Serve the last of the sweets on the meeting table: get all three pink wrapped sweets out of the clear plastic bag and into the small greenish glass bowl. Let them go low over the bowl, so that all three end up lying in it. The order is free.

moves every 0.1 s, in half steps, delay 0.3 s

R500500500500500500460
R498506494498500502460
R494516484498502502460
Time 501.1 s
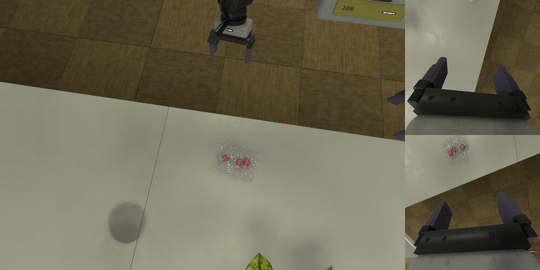C565 R520713412499595468408511538094e486661501 L627714359448585506509498600094e725706368

R490536464494504504500
R484554444492504508460
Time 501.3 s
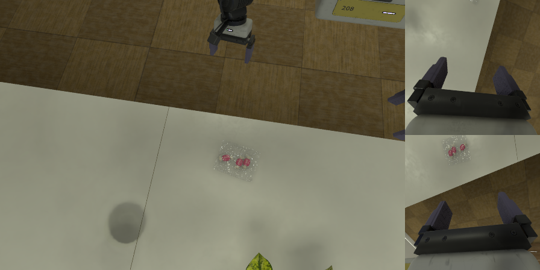C565 R520713412498595468408511538094e486662501 L627714359448585506509498600094e725706368

R482570430488506510460
R482578424486506512460
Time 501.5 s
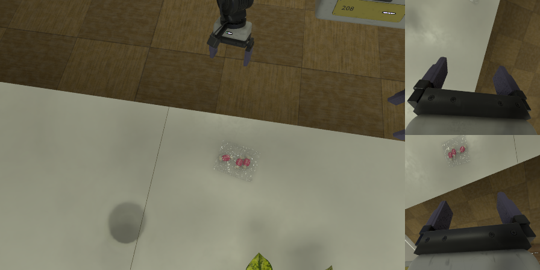C565 R519717409497594466408510539083e484665497 L627714359448586506509498600094e725706368

R488584426486508514467
R494588430484508514500
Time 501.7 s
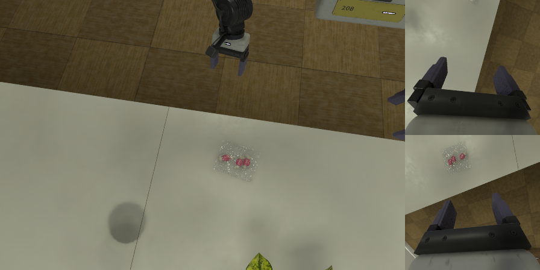C565 R517724402493593463409509540065e481672490 L627714359449586506509498600094e725706368

R502594438482508514500
R508598444482508516500
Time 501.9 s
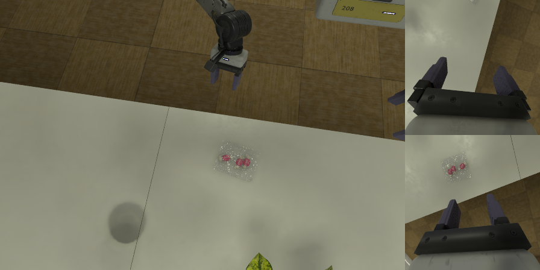C565 R515734392486590458410506542042e479683483 L627714359449586506509498600094e725706368

R510598446482510516500
R508594444482510516500
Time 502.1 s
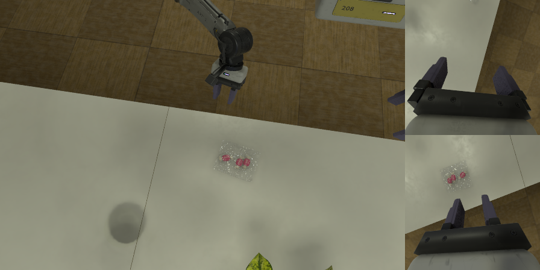C565 R515742387482587454410505544032e478694477 L627714359449586506509498600094e725706368

R500592446486508514500
R494588452490504510500
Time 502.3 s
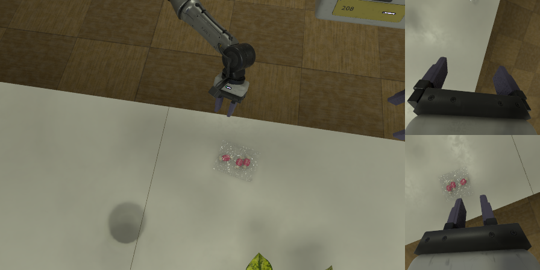C565 R516752382476583450411503546032e480705472 L627714359449586506509498600094e725706368

R490580464494502506500
R490572474
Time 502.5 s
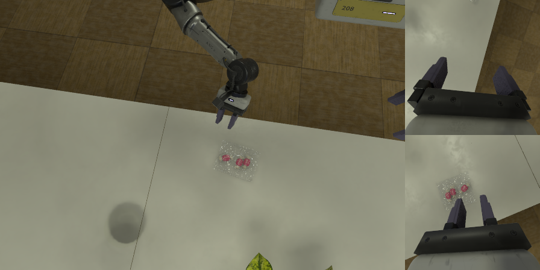C565 R516761376470579446413501549032e483715467 L627714359449586506509498600094e725706368

R490558482
R494540488
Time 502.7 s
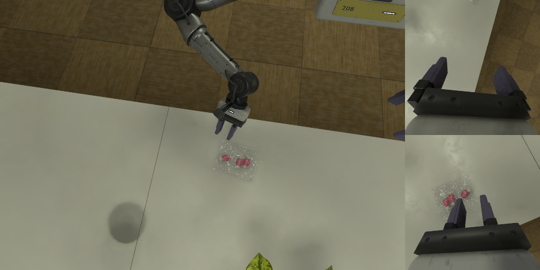C565 R515772371468577445413500550032e485722465 L627714359449586506509498600094e725706368

R496522494
hold
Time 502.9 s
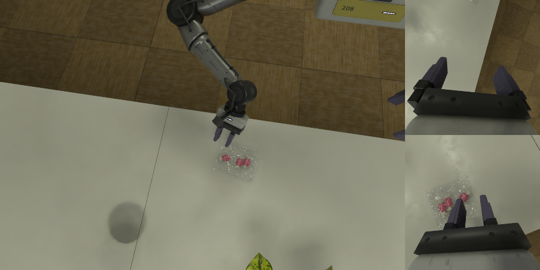C565 R514777370468577445413500550032e487725464 L627714359449586506509498600094e725706368

hold
hold
